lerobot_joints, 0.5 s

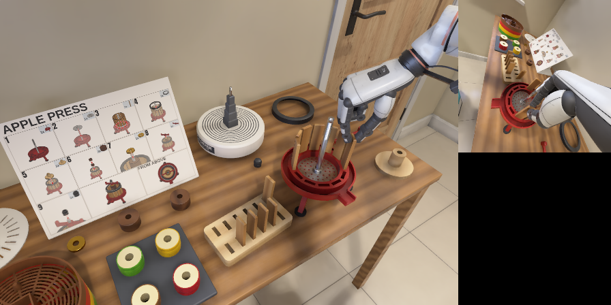R joints 15 29 85 14 87 -133, 642 -23 196, 0 0 -100, 21 98 0, 0, tips 22 54 176, 24 77 178, 9 63 89, -14 60 80, -31 60 72. Torso joints 488. Base. Camera 95 372 711, 72 -11 -69, -15 -99 0
{"j1.pos": 15.4, "j2.pos": 28.9, "j3.pos": 85.2, "j4.pos": 13.7, "j5.pos": 86.6, "j6.pos": -132.6, "grip.pos": 0, "thumb_x.pos": 21.6, "thumb_y.pos": 54.0, "thumb_z.pos": 176.0, "index_x.pos": 23.7, "index_y.pos": 77.5, "index_z.pos": 178.1, "middle_x.pos": 9.2, "middle_y.pos": 63.0, "middle_z.pos": 89.1, "ring_x.pos": -14.0, "ring_y.pos": 60.2, "ring_z.pos": 79.7, "little_x.pos": -31.1, "little_y.pos": 59.9, "little_z.pos": 72.1, "t1.pos": 488.3, "forward.pos": 0.0, "left.pos": 0.0, "turn_left.pos": 0.0}

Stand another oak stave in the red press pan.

{"j1.pos": 15.4, "j2.pos": 29.5, "j3.pos": 86.1, "j4.pos": 14.6, "j5.pos": 85.1, "j6.pos": -133.1, "grip.pos": 0, "thumb_x.pos": 24.6, "thumb_y.pos": 69.0, "thumb_z.pos": 171.0, "index_x.pos": 26.1, "index_y.pos": 61.2, "index_z.pos": 172.1, "middle_x.pos": 9.2, "middle_y.pos": 63.5, "middle_z.pos": 89.0, "ring_x.pos": -14.6, "ring_y.pos": 60.9, "ring_z.pos": 79.1, "little_x.pos": -30.3, "little_y.pos": 59.5, "little_z.pos": 72.4, "t1.pos": 488.3, "forward.pos": 0.0, "left.pos": -0.1, "turn_left.pos": 0.0}
